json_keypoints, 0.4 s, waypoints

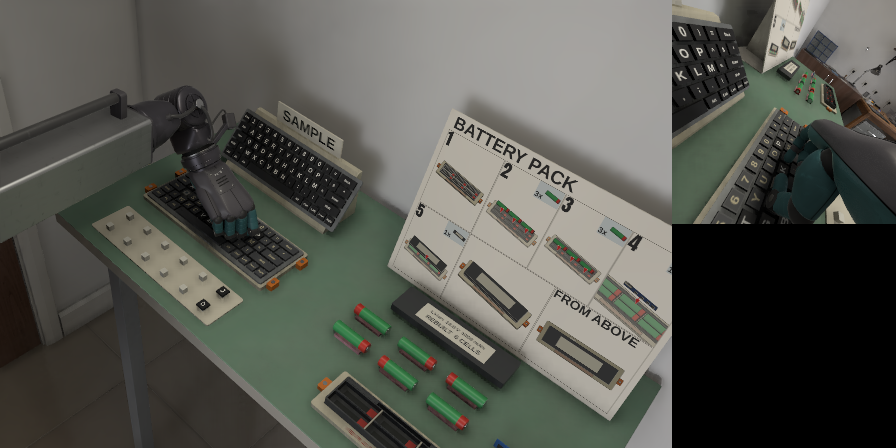R 803 21 2, 7 1 -100, -5 -100 -1, 4, tips 18 31 104, 18 64 105, 6 35 84, -8 31 76, -18 31 68. Base. Camera 216 -597 811, 61 42 -67, 66 -75 12
{"arm": {"points": [794.7, 19.7, 121.5, 804.0, 32.4, 1.9, 802.8, 8.8, 1.7], "thumb": [17.9, 30.9, 104.0], "index": [18.0, 64.0, 104.8], "middle": [6.2, 34.9, 83.5], "ring": [-8.2, 31.1, 76.4], "little": [-17.9, 31.5, 68.2]}, "base": [0.0, 0.0, 0.000]}

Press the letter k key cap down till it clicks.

{"arm": {"points": [793.3, 13.7, 126.8, 803.6, 43.2, 10.3, 802.5, 19.0, 6.6], "thumb": [17.6, 31.3, 104.5], "index": [18.0, 64.5, 104.9], "middle": [6.5, 35.4, 86.2], "ring": [-8.2, 31.2, 76.5], "little": [-17.4, 31.7, 68.7]}, "base": [-0.1, 0.0, 0.000]}
